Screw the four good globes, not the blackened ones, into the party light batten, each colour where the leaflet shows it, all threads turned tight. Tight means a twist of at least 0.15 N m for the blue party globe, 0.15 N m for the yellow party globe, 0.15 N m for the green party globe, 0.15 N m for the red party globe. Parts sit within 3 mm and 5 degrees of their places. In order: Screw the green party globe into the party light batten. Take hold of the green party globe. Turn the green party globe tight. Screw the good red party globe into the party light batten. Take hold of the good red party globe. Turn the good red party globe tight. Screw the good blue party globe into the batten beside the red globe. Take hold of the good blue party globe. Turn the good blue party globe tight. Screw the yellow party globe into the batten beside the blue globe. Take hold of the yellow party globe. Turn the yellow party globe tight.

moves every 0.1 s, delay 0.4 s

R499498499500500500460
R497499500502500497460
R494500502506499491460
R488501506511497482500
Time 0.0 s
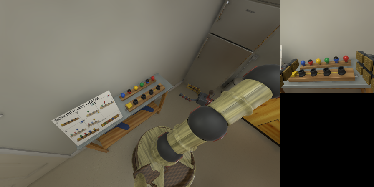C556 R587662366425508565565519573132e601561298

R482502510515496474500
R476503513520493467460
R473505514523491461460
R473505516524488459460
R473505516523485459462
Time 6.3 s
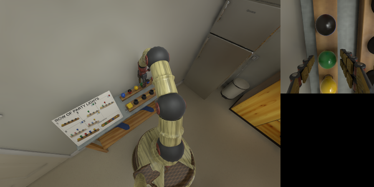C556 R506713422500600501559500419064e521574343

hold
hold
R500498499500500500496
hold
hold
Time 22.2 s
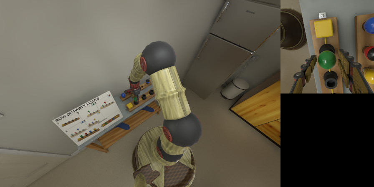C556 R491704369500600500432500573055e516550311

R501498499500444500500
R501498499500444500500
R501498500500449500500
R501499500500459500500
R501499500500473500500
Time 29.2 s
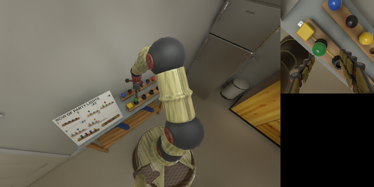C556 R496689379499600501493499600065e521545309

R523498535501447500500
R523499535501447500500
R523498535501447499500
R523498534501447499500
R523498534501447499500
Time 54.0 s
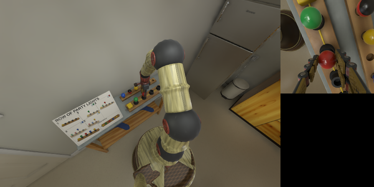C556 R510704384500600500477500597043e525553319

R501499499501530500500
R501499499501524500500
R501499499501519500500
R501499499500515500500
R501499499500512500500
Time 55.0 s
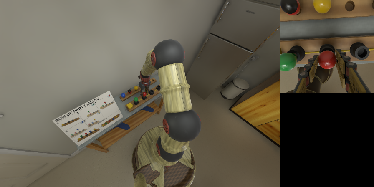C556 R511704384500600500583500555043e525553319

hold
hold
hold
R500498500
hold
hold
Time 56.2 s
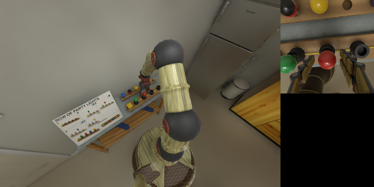C556 R511704384500600500584500554065e525553319

R496476499500453500500
R491476500500448500500
R482478501500446499500
R475483501499446499500
R474489501499446500500
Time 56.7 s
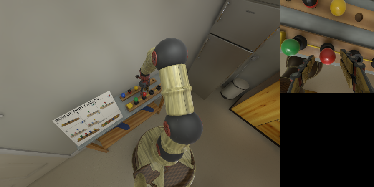C556 R510698384500600501552499585065e525550315

R478494501499446500500
R480497500500446500500
R478497500500446500500
R476498500500446500500
R474498501500446500500
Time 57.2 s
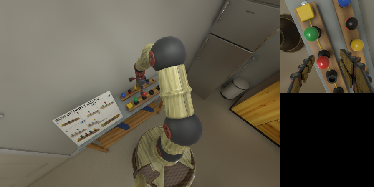C556 R499689385501600500450500587065e522547312

R473499501500446500500
R474499501500446500500
R474499501499445500500
R474498501500446500500
R475499501500446501500
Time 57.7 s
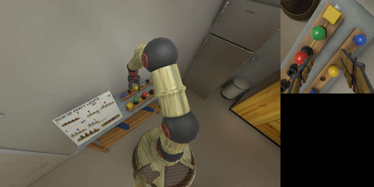C556 R486689385501600501400501507065e516549313

R476499501500446501500
R479500500500446500500
R480502500500446500500
R478506501500446500500
R477511501500446500500
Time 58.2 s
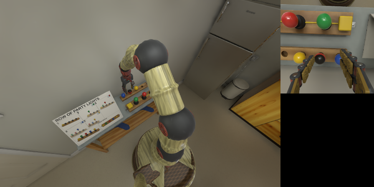C556 R473689386501600501431501427065e511551314

R480513501500450500500
R487514501500457500500
R492511500500469501500
R496507499500480501500
R499502499500490501500
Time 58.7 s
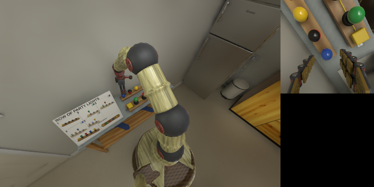C556 R461693387501600500521500402065e504555317

hold
hold
hold
hold
R502498500
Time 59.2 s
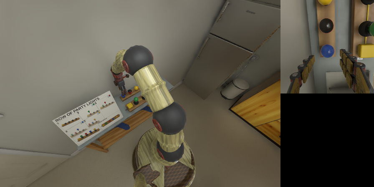C556 R458698387500600500559500419065e500559320

hold
R502498500
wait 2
R502504499
R502511499
R502518499
R502521500
R502523499
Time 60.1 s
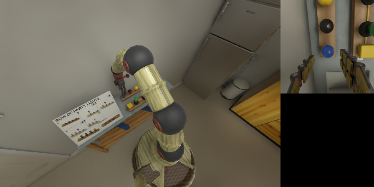C556 R458698387500600500559500419065e500559320

R502523499
R501517499
R501512499
R501505500
hold
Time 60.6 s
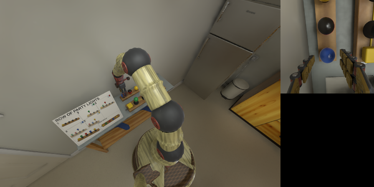C556 R458708387500600500559500419065e498564324

hold
R502498499500500500475
hold
hold
hold
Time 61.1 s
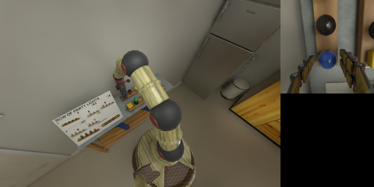C556 R458714387500600500559500419065e497567326

hold
hold
hold
hold
hold
R501499499500500500496
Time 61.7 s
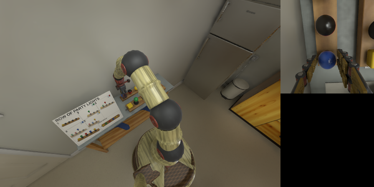C556 R458714387500600500559500419045e497567326

hold
hold
hold
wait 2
R501491500500500501500
R502483500
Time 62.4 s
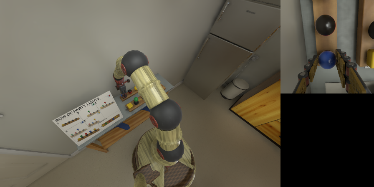C556 R458714387501600500559500419043e497567326

R505472501500498501500
R510466500499496500500
R519459503500492500500
R531459504500489500500
R546469507500486500500
R558483509499485500500
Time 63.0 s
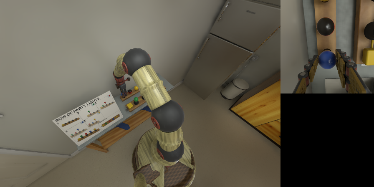C556 R459707387500600500560500420043e499563323

R564494510499485500500
R565498510500485499500
R565499510501486499500
R565499509501486499500
R565500509500486499500
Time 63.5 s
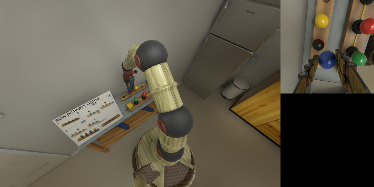C556 R483692391498600499578501438043e514552319

R563500509500486499500
R555501508500488499500
R545501507501490499500
R532502504501493498500
R520502502500496499500
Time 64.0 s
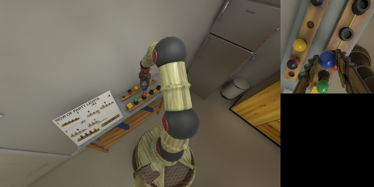C556 R516692396498600499592501460043e529551320

R509501500500498499500
hold
hold
hold
hold
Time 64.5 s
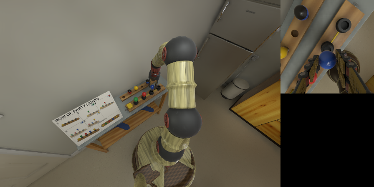C556 R531694399499600499595501470043e534552322

hold
R498498499
hold
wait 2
R499504498
R499510498
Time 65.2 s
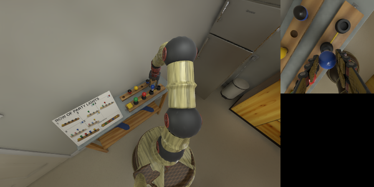C556 R531694399499600500596500471043e535552322

R499513498
R499512500
R499511499
R500509498
R500506498
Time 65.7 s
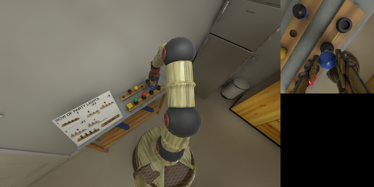C556 R530697399500600500596500471043e535553323

R500504498501502500500
R499502499500513500500
R499499498500527500500
R499499498500541500500
R499499498500550500500
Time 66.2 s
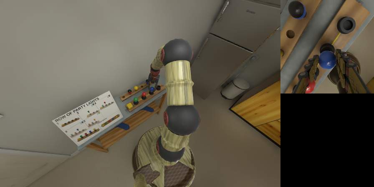C556 R530702399499600500596500470043e534556326

R499499498499554501500
R499499498499555501500
R499499499499555500500
R499499499500555500500
R499499499499555500500
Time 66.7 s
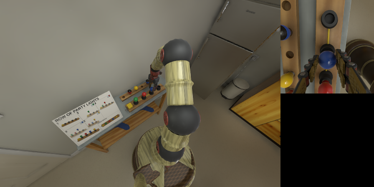C556 R530703399500600500551500414043e534557326

R499499499499555500500
R499499499500555501500
R499499499500555501500
R499499499500555501500
R499499499499555501500
